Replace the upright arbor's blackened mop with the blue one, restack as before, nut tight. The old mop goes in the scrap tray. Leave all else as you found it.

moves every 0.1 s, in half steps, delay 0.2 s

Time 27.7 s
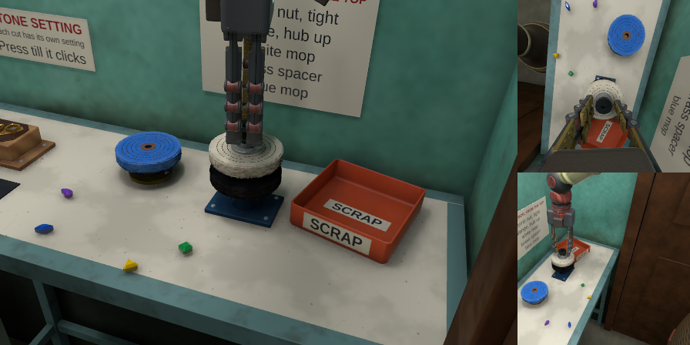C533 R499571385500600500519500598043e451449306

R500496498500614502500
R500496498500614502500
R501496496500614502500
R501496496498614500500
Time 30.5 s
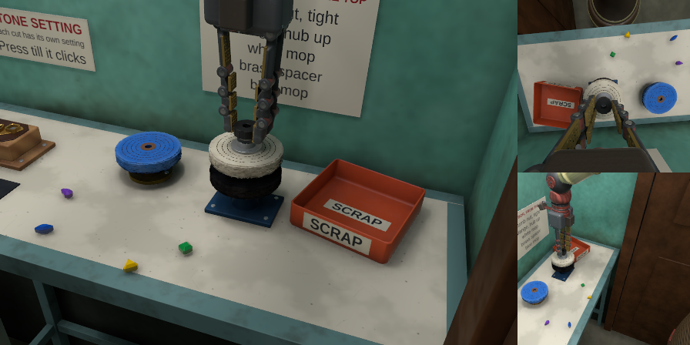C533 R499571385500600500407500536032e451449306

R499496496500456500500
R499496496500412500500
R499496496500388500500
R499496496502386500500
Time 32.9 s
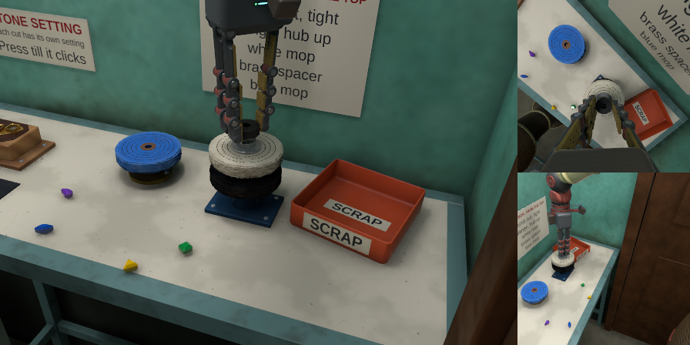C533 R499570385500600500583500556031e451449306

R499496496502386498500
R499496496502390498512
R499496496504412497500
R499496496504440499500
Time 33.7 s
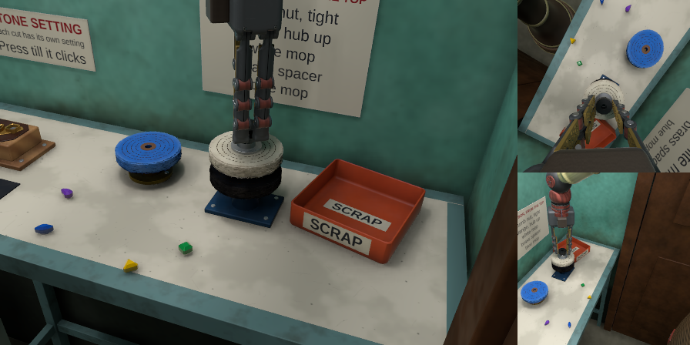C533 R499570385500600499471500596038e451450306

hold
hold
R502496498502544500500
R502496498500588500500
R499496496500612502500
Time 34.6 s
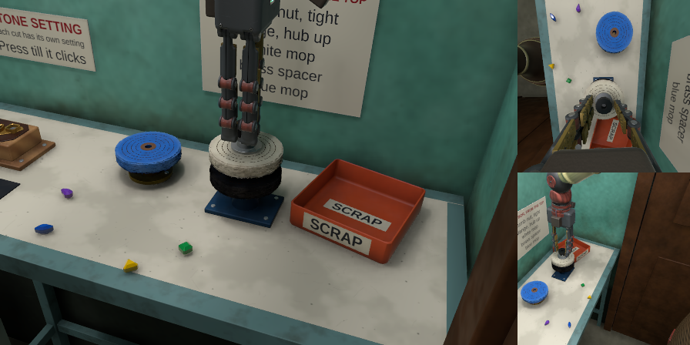C533 R499570385500600500538500593044e451449306

R500496498500614502500
R499496496500614502500
R502498498500614502500
R499498496500614502500
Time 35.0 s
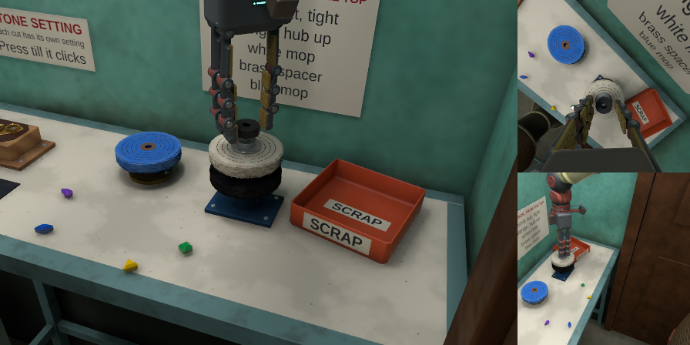C533 R499570385500600500593500537044e451449306

R499496496500614502500
R499496496500614502500
R502496498500614502500
R502496498500614502500
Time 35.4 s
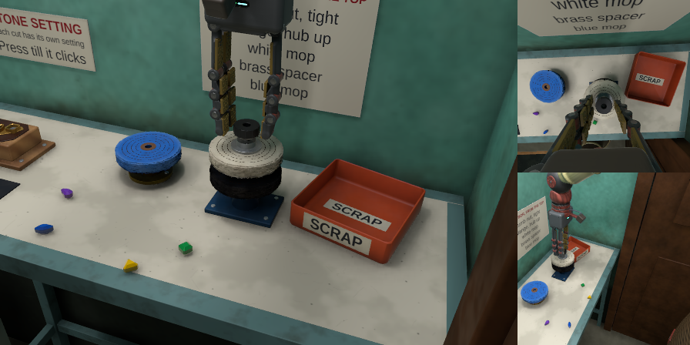C533 R499570385500600500591500459044e451449306

R502496498500614502500
R499496496500614502500
R499496496500614502500
R499496496500614502500
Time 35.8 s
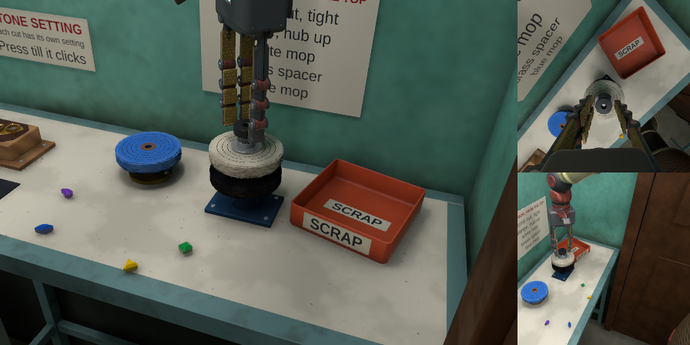C533 R500570385500600500534500406044e451449306

R500496498500614502500
R502496498500614502500
R501496496498614502500
R499496496498614500500
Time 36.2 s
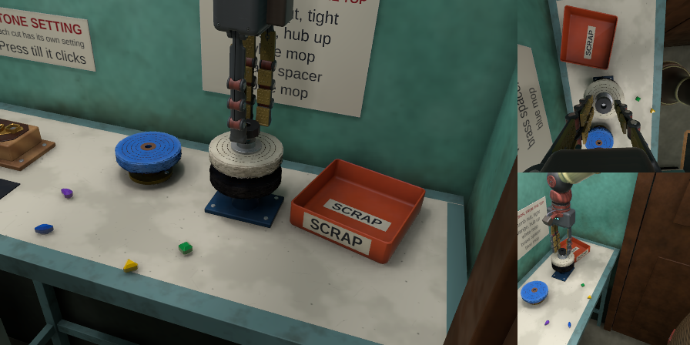C533 R499570385500600501456500410044e451449306

R499498496500614500500
R500496498500614500500
R499496496500610502479
R500496498500588502500
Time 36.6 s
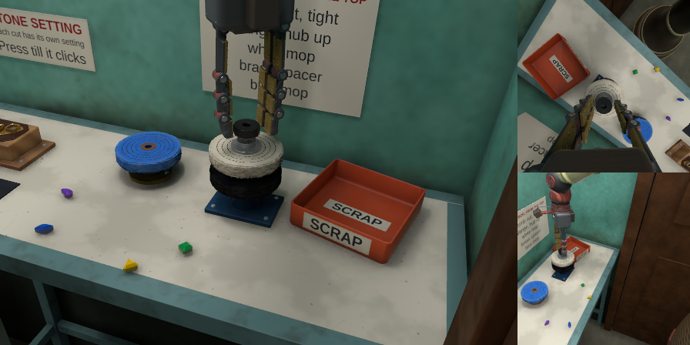C533 R499570385500600500405500469044e451449306

R499498496500560500500
R502496498500532500500
Re506498513
hold
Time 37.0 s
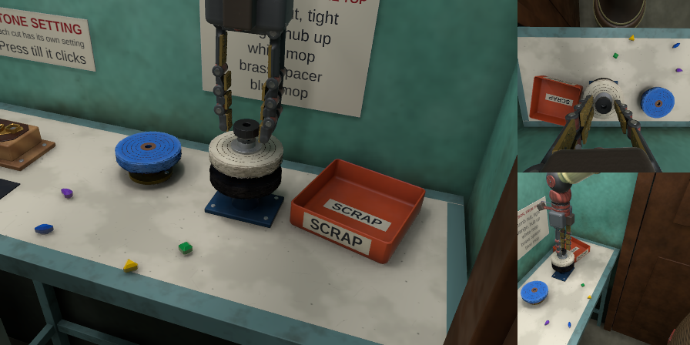C533 R499570385500600500405500531044e451449306

R499498496
hold
hold
hold
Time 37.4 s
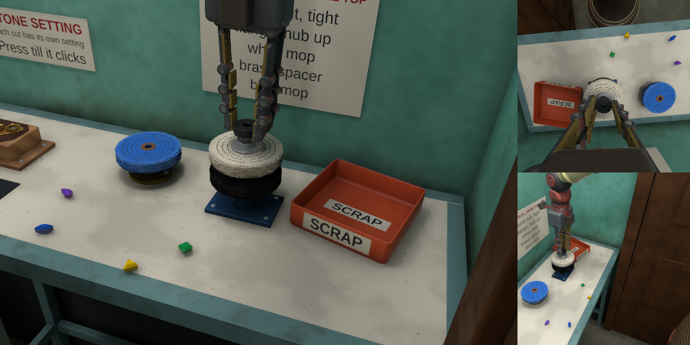C533 R499570385500600500407500536032e451449307

R499498496502454500500
R499498496502408498500
R501496496500384498500
R501494496500384498500
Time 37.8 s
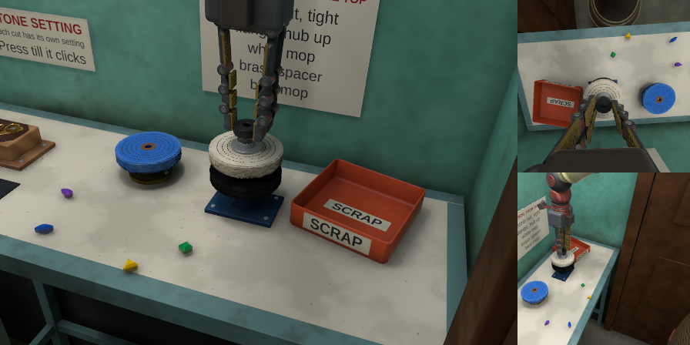C533 R499570385500600500403500526032e451449306

R501492496500382498500
R501490496502384498500
R501490496502390498500
R501490496502406498500
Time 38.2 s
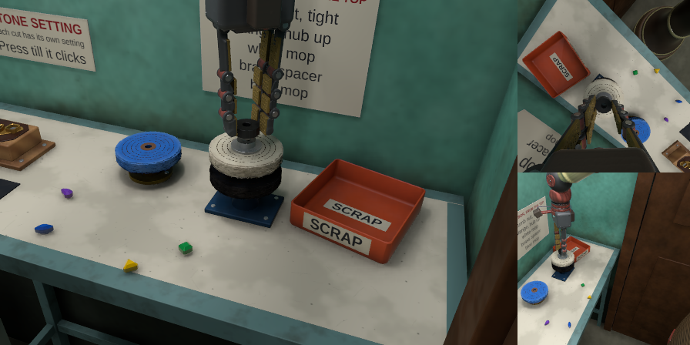C533 R499570385499600500415499447032e451449306

R499490496502440498500
hold
hold
hold
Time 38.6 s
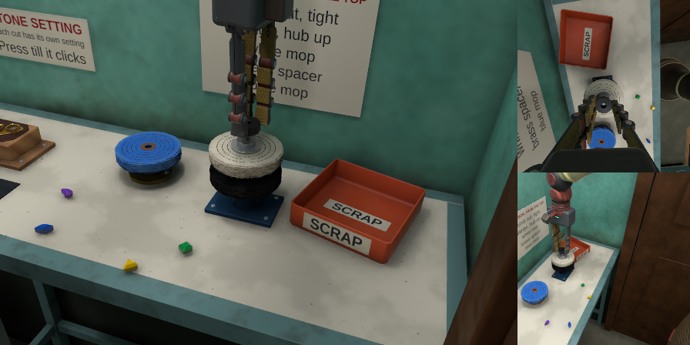C533 R499569385500600500463500407032e451448306

R502498498
hold
R501488496500494500500
R499480496500486500500
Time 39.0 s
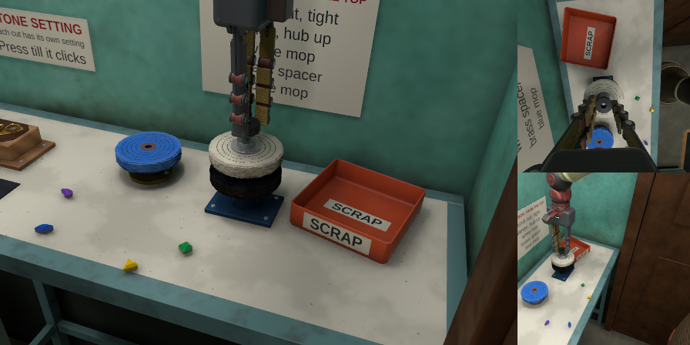C533 R499569385500600500465500407032e451448306

R489474494500474500500
R472476488500462500500
R450488480500456498500
R433502472500456498500
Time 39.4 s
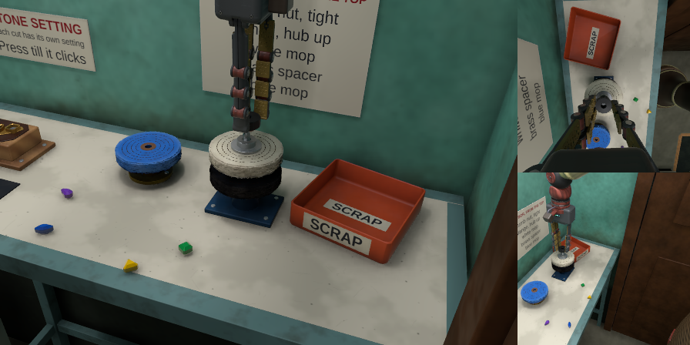C533 R499567385500600500473500404032e450447305

R420528468500456500500
R418546468500456502500
R429570471500456502500
R444584477500454500500
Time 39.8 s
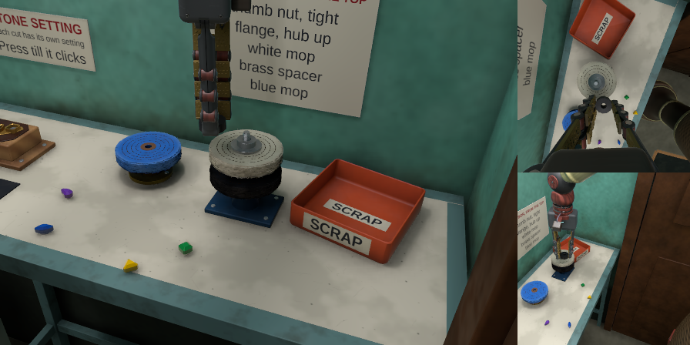C533 R486567381501600500504500400032e443441302

R463592484500454500500
R476590490500456500500
R489576494500456500500
R495558495502458500500
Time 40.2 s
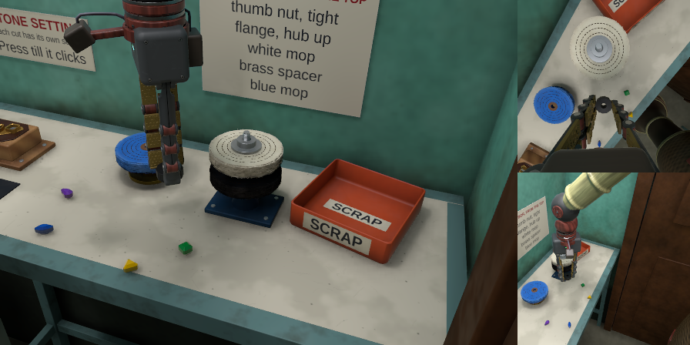C533 R474584376500600500536500407032e440445305

R497536496502468500500
R499520496502480500513
R502508498502490500500
R502504498
